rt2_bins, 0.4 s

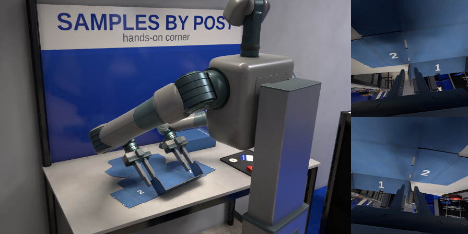R 430 -121 852, -80 0 -60, 0 -100 0, 30. L 429 120 853, -80 -1 -60, 1 -100 0, 30. Base. Camera -625 965 1589, 70 -65 -30, -67 -74 3

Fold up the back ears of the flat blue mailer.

0 137 128 142 129 127 128 184 137 129 142 128 126 128 162 128 128 128
